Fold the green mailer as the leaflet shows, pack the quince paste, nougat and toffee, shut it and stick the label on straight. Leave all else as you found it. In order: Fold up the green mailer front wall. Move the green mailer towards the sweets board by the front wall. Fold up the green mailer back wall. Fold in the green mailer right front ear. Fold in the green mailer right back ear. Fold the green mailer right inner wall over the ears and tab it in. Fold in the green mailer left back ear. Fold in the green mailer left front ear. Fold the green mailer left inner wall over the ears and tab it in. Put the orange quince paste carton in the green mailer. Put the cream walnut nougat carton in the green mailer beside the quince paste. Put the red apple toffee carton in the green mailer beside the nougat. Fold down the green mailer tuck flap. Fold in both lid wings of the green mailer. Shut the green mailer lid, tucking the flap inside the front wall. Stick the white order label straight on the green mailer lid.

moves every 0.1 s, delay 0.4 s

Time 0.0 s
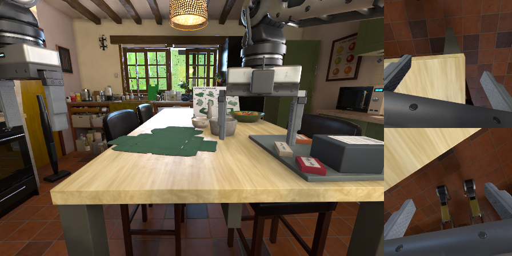C513 R530523323500600500596500471110e560486260 L430516321500600500404500529110e402486258 E517513

hold
R500499500 L500499500
R500495500e500495500 L500495500e500495500
R500489500e500489500 L500489500e500489500
R500484500e500483500 L500484500e500483500
R500480500e500480500 L500480500e500480500
R500475500e499479501 L500475500e501478500
R500474500e498479501 L500474500e502477501
R500476500e498479501 L500476500e502478500
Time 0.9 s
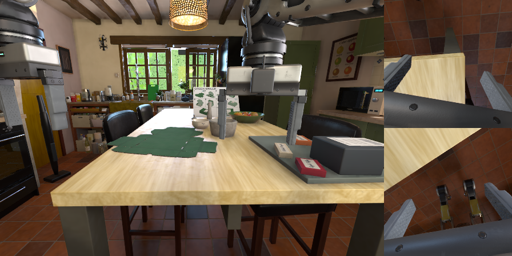C513 R530523323500600500596500471110e560486260 L430516321500600500404500529110e403486258 E517513

R500480500e500479500 L500480500e500479500
R500480500e501479500 L500480500e499480500
R500479500e500479500 L500479500e500479500
R500478500e499479500 L500478500e501479500
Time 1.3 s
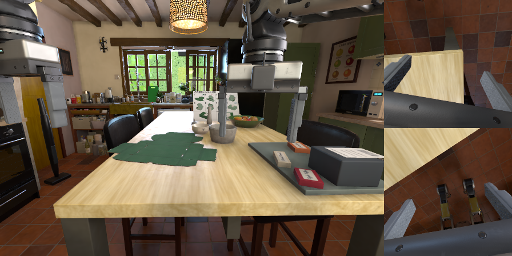C513 R530522323500600500596500471110e560486260 L430515321500600500404500529110e403485259 E517513

R500480500e500479500 L500480500e500479500
R500479500e500479500 L500479500e500479500
R500480500e501479500 L500480500e499479500
R500479500e500479500 L500479500e500479500
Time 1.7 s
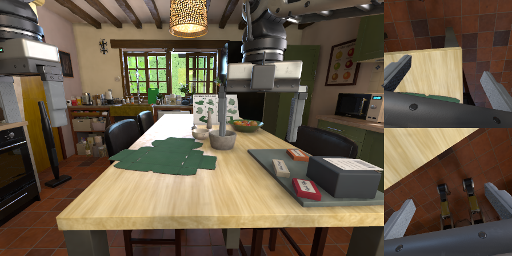C513 R530521323500600500596500471110e560486260 L430514321500600500404500529110e403485259 E517513

R500479500e500479500 L500479500e500479500
R500479500e500479500 L500479500e500479500
R500480500e500479500 L500480500e500479500
R500481500e500479500 L500481500e499480500
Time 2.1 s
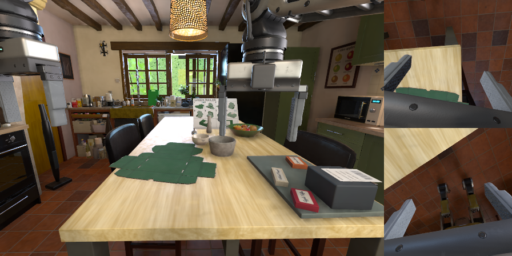C513 R530521323500600500596500471110e559486260 L430514321500600500404500529110e403485259 E517513

R500480500e500479500 L500480500e499480500
R500479500e500479500 L500479500e500479500
R500478500e500479500 L500479500e500479500
R500480500e501479500 L500480500e500479500
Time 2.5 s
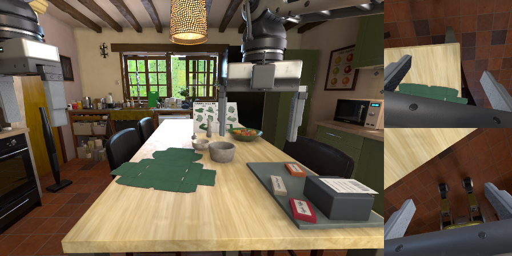C513 R530521323500600500596500471110e559486260 L430514321500600500404500529110e403485259 E517513

R500483500e502479500 L500483500e498480500
R500488500e503481500 L500488500e497483499
R500494500e501489500 L500493500
hold
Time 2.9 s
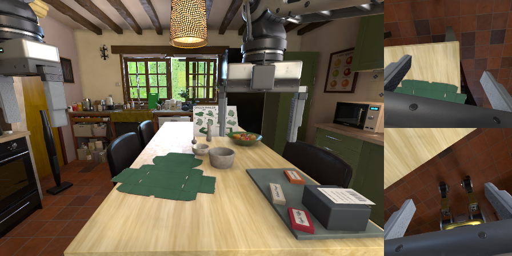C513 R530521323500600500596500471110e559486260 L430514321500600500404500529110e403485259 E517513

hold
hold
hold
R500499500 E498502
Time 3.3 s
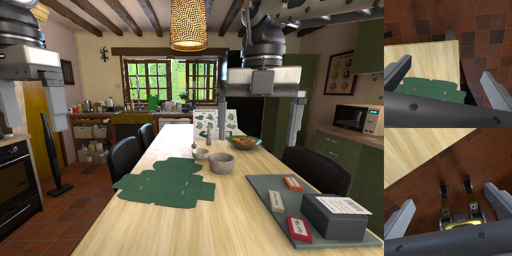C513 R530524323500600500596500471110e560486260 L430517321500600500404500529110e402486258 E517513

L500500500 E481517
E452544
E419573
E398593
E397593
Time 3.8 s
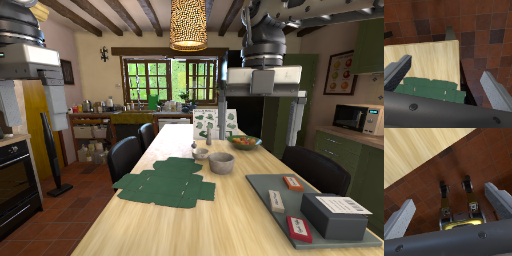C513 R530523323500600500596500471110e560486260 L429516321500600500404500528110e402486258 E517513

E418574
E451545
hold
hold
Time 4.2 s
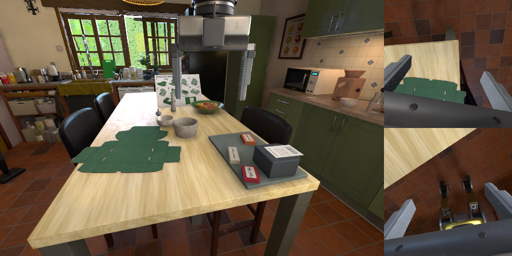C527 R503517328500600500600500498110e549480275 L407510299500600500400500502110e397480232 E501527

hold
hold
hold
hold
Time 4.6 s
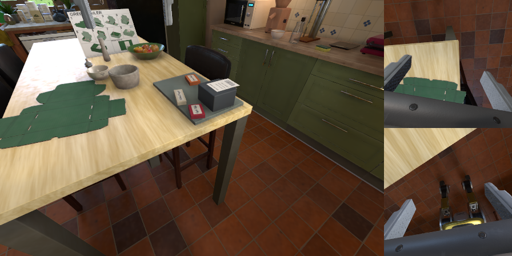C541 R475511327500600500597500525110e534474289 L390504272500600500403500474110e400474205 E485542

B501500502
B505500512
B512500528
B518501545
R498501501 L498501500 B524501557
R498500500 B527502566
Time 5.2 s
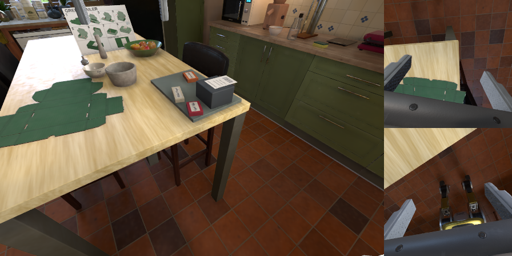C542 R474511327500600500597500526110e533474289 L390504272500600500404500474110e400474205 E485542

B529502571
R499500500 B529502571
B527501566
B524501557
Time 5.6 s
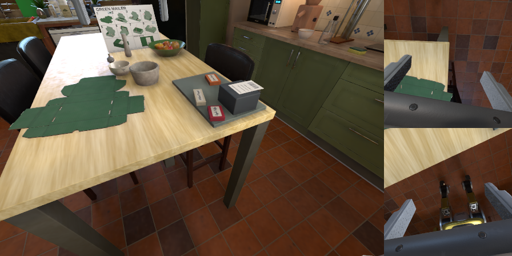C542 R474511327500600500597500526110e535474287 L390504271500600500404500474110e400474205 E485542

B519501545
B512501530
R501500499 L501499500 B506500514
R502499499 L502499500 B509500503
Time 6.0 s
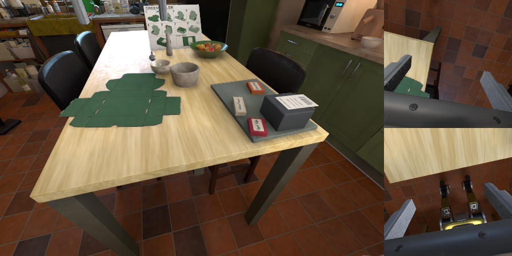C542 R474511327500600500597500526110e535474287 L390504271500600500404500474110e400474205 E485542

B522500499
R500501503 B538500499
B548500499
B548500500
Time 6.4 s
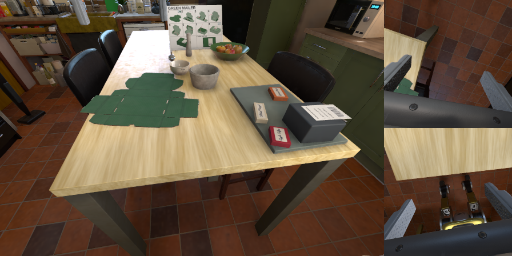C542 R474511327500600500597500526110e533474289 L390504272500600500404500474110e400474204 E485542

B539500500
B523500500
B511500495
B515500482
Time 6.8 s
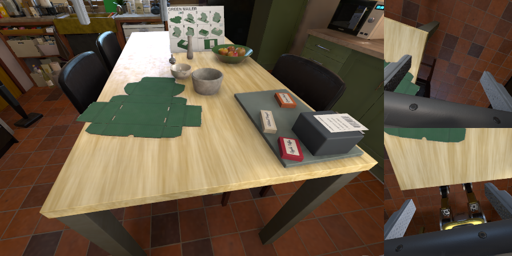C542 R474511327500600500597500526110e534474286 L390504272500600500404500474110e401474201 E485542

R502499499 B530499465
L500501506 B545498452
B550498448
B545498453
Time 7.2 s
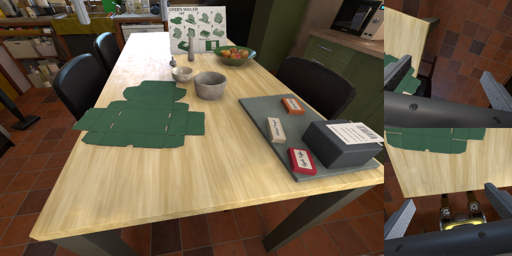C542 R474511327500600500597500526110e533474289 L390504272500600500404500474110e400474204 E485542

B531499466
B513499485
R499499496 L500499496
hold
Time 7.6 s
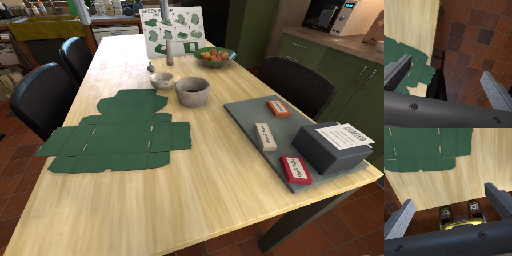C542 R474512327500600500597500526110e533474286 L390504272500600500404500474110e401474200 E485542

L499500498
hold
hold
hold
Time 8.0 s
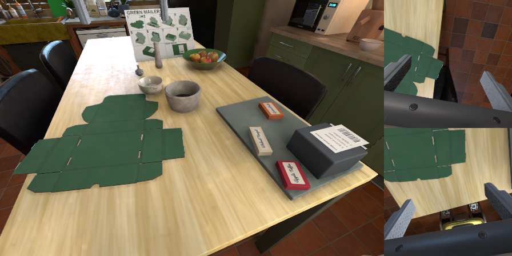C542 R474511327500600500597500526110e533474289 L390504272500600500404500474110e400474205 E485542

hold
hold
hold
L499500500
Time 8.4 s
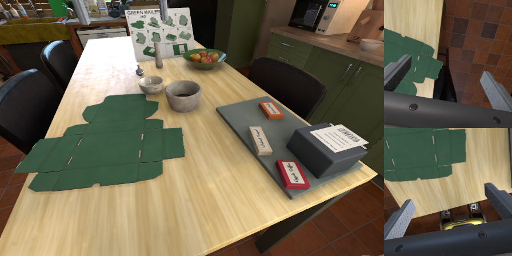C542 R474511327500600500597500526110e533474289 L390504272500600500404500474110e400474204 E485542

L498501501501501500500
L496503502503503500500
L493505504504505501500
L491506505505506501500
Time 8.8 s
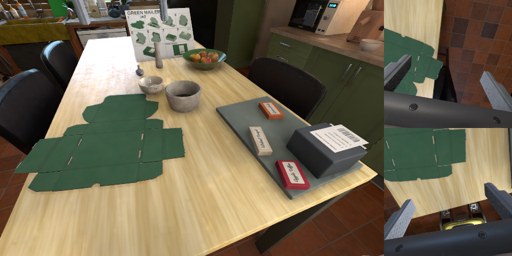C542 R474511327500600500597500526110e533474289 L390504272500600500404500474110e400474204 E485542

L489508506506508501500
L487509508508510502500
L486510510509511503500
L485511512510513504500e488515492
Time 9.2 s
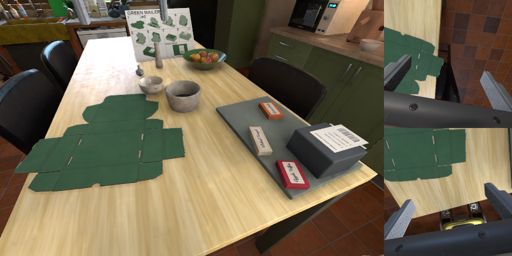C542 R474511327500600500597500526110e533474289 L388506273499600504402500479110e398475204 E485542

L484512514512515504500e487518492
L483513516513516505500
L483513519514517507500
L485512522516519509500
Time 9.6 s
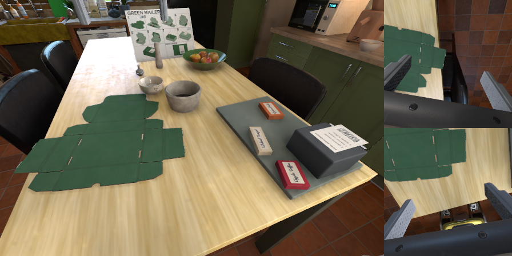C542 R474511327500600500597500526110e533474289 L382510277498599516400499494110e393481201 E485542

L487510524517521510500
L488509526518522512500
L490506529520522515500
L494503532521522517500
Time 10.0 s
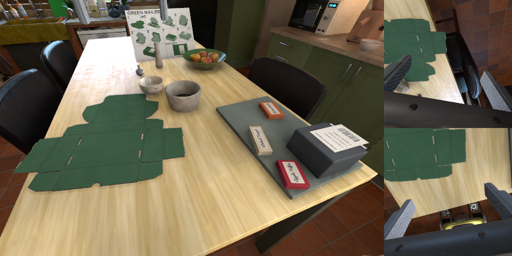C542 R474511327500600500597500526110e533474289 L375515284496593536402489517110e387489198 E485542

L499499533523522519500
L503494534525522521500
L508488534526522524500
L512484533527521530500
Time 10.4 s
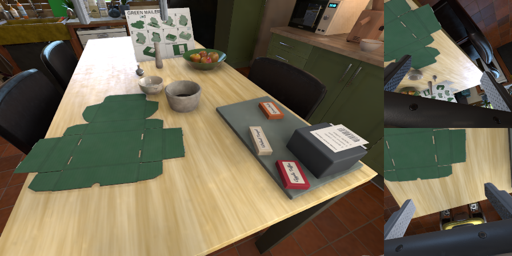C542 R474511327500600500597500526110e533474289 L371518296495578562416463541110e380504197 E485542

L514486531526519538500e494542514
L512497527519515546500e496535515
L508510522509511552500e498521511
L506521517501507556500e499509505
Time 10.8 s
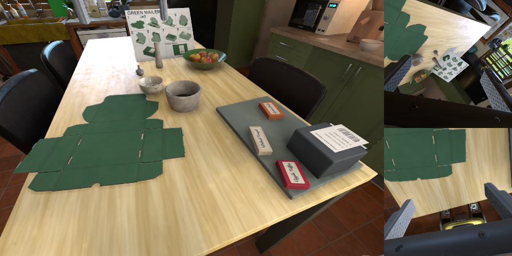C542 R474511327500600500597500526110e533474289 L373515310498550587450424542110e375521199 E485542

L505526512497506558500
L507527510495507559500
L510526508495508559500
L514521509498510555500e500499499
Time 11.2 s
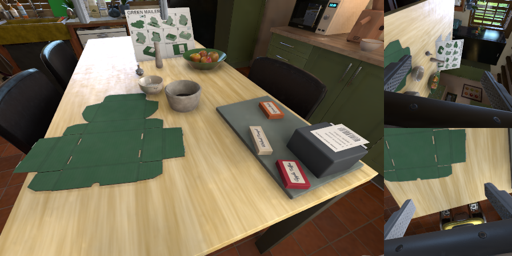C542 R474511327500600500597500526110e533474289 L377515321493526596520406527110e373535204 E485542

L517513512503510545500e500502503
L521501519511512528500e500510512
L527489529519516506500e500520522
L533481534522521487500e501522531
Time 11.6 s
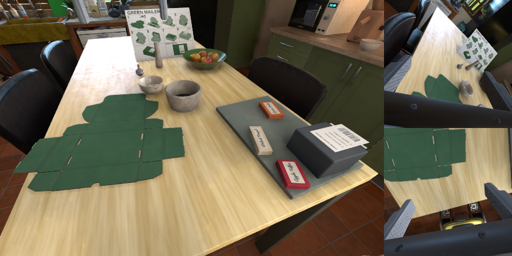C542 R474511327500600500597500526110e533474289 L381526325483521596587457525110e373536205 E485542

L542481534518526479500e502518537
L551485530512530480500e504515540
L559492526506532483500e506510543
L566499521500534487500e508504544
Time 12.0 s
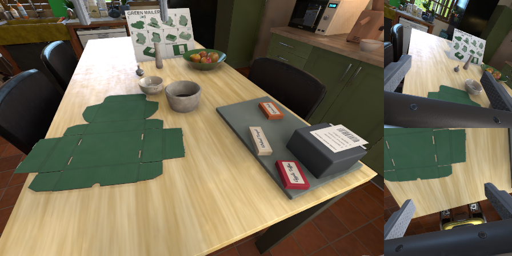C542 R474511327500600500597500526110e533474289 L391526335499497600598482501110e373541210 E485542

L571508515494535493500e510498545
L572515509489535498500e511493542
L569523504484533503500e513487543
L562530499479530508500e514482540
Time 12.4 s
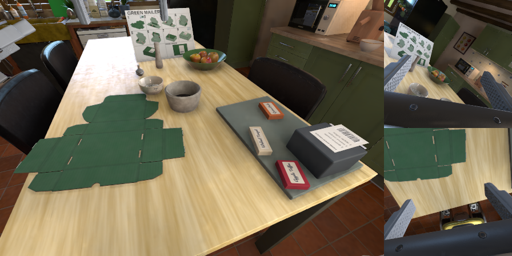C542 R474511327500600500597500526110e533474289 L414521347538478590580459456110e374547227 E485542

L553536496476526513500e515479536
L542540493474521518500e516476533
L530542492472516521500e517473530
L516541492472511524500e518472528
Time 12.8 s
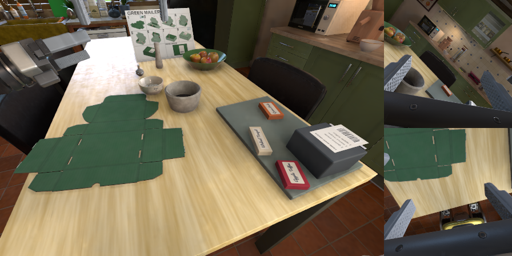C542 R474511327500600500597500526110e533474289 L444528351577492564551448432110e379545245 E485542

L504538492473506526500e519471524
L493533493475501527500e519470521
L483527495477496528500e519471518
L476520496479493528500e519473515
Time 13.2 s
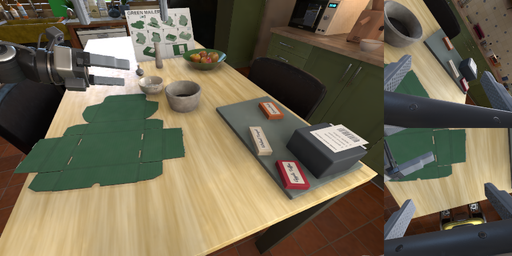C542 R474511327500600500597500526110e533474289 L460545348588534535548435441110e386535260 E485542

L471513497482491528500e518476511
L469506498485489527500
L468501498488487525500
L469496498491487522500
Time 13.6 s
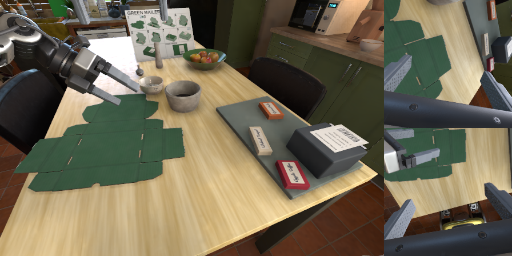C542 R474511327500600500597500526110e533474289 L457557346570570517570440461110e394523269 E485542

L471492498493487520500
L474490498494488518500
L478490498496490515500
L482491499497492512500
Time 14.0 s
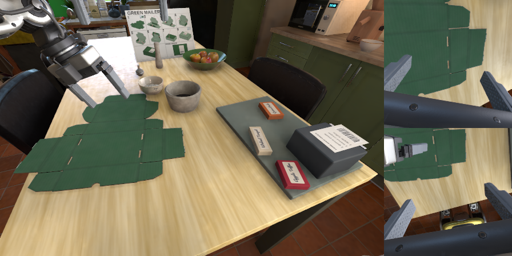C542 R474511327500600500597500526110e533474289 L442561344531595505595469489110e401513273 E485542

L486492499498493509500
L491495499499495506500
L496497499500498503500
hold
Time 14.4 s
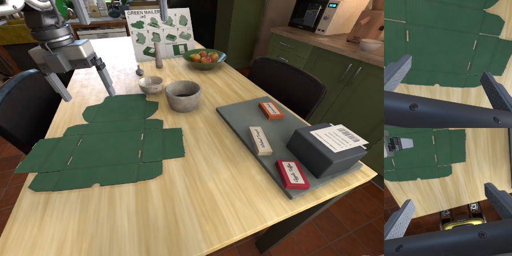C542 R474511327500600500597500526110e533474289 L432557344507600501600493506110e406506274 E485542

L500500500
hold
hold
R498509497500506500500 L503509503
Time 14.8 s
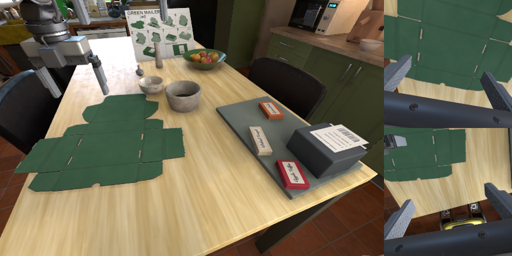C542 R474511327500600500597500526110e533474289 L428555343499600500599501512110e408504274 E485542

R496519494500514500492 L507519507
R493533492500525501500 L512534513
R490543489501533501487e506499501 L515544518
R489549486501537501500e504502505 L516550519
R488551485501538501491e498503503 L516551518500500501500
R488551485501538501500e493503501 L512549514
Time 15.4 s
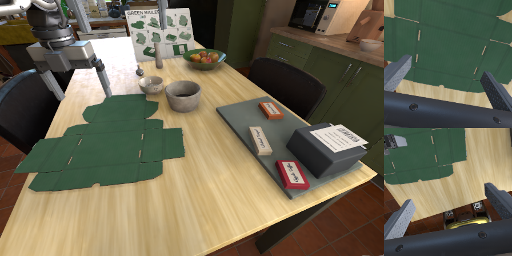C542 R473515325500600500599500517107e534473289 L430558345499600500599501512110e409505276 E485542

R489551485501539501492e489506502 L508546509
R489551486501539502500e488509505 L503539504
R489551485500539502492e485513507 L501533501
R489551485500539501500e484517512 L500524500
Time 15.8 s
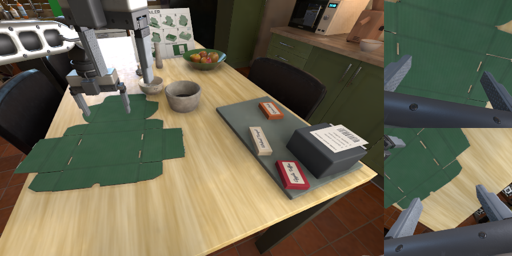C542 R469535320499600502594501466085e535474290 L436578352499600499599501512110e416516283 E485542

R489550486501538501491e484522515 L500518500
R487547489501533501500e484526517 L500512500
R486543492500526501500e484530516 L499514500
R485537498500515501500e486531516 L499514500
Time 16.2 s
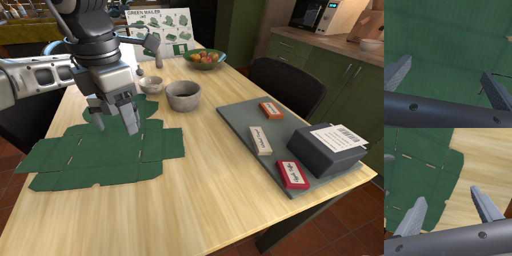C542 R464557314499600503561503421069e529477291 L438595354499600500599501512110e421526286 E485542

R484531502500506501500e488533516
R484528505500502500500e490534515
R485526505e490534512
R488520504e493526508
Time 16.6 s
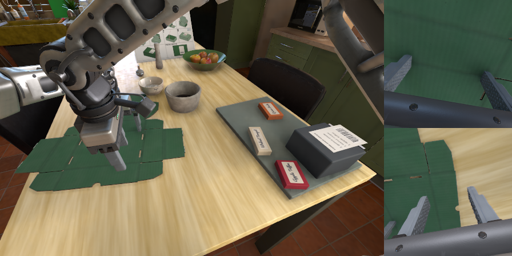C542 R459577309500600505518505402060e522488299 L438598355500600501599500512110e420528287 E485542

R491513504e495517504
R495507503
hold
hold
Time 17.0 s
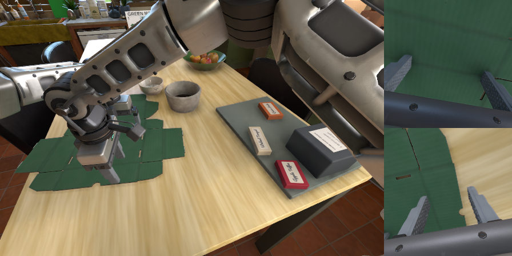C542 R452589309500600505513505401060e517503305 L438598355500600500599500512110e420528287 E485542

hold
hold
hold
R500502504
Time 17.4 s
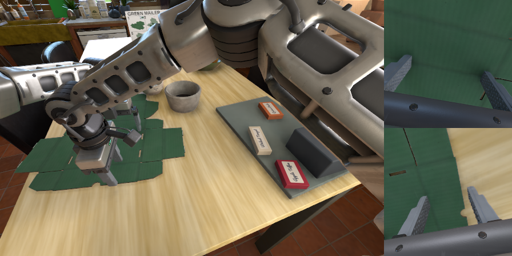C542 R450593310500600505513505401060e515507306 L438598355500600500599500512110e420528287 E485542

hold
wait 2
R499504502 L499516500
R499507502e501508504 L499517500
R499512502e501512505 L499520500
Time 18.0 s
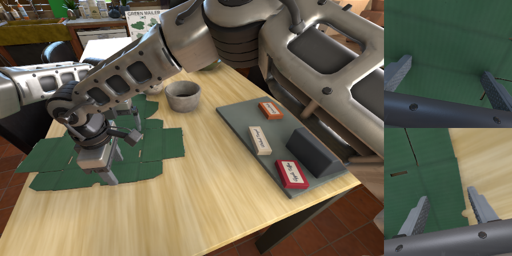C542 R450593311500600505513505401060e516507306 L438598355500600500599500512110e420528287 E485542

R499514503e501514505 L499522499
R499512505e500510503 L499524499
R498508508 L499525498
R498505511 L500525496
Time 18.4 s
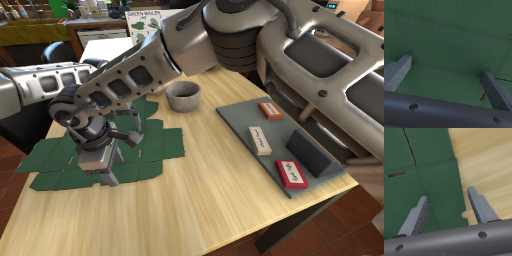C542 R450595311500600505513505401060e516509307 L438598355500600501599500512110e420528287 E485542

R498503512 L500525495
R498501514
R498499516 L500525494
R498497516
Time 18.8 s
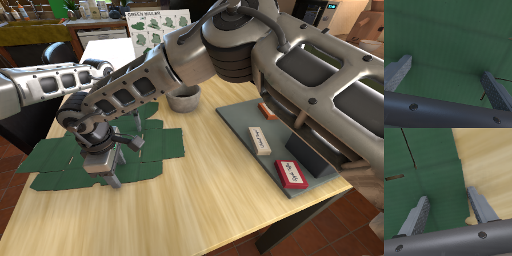C542 R450599312500600505513505401061e515514308 L438598355500600501599500512110e420528287 E485542

R498494516
R498492516503501501500
R497492517
R497491517
